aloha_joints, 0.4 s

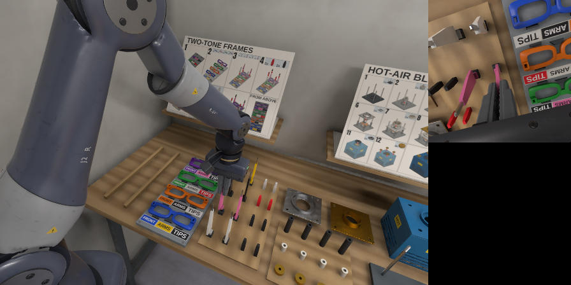R joints 58 36 93 0 51 -24, 292 -366 96, 0 0 -100, 56 83 0, 4. Torso joints 494. Camera -154 -221 568, 81 -19 -55, -18 -98 8
[1.006, 0.631, 1.624, 0.004, 0.883, -0.418, 0.04, 0.494]

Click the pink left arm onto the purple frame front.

[0.885, 0.625, 1.519, 0.004, 0.994, -0.295, 0.00, 0.494]
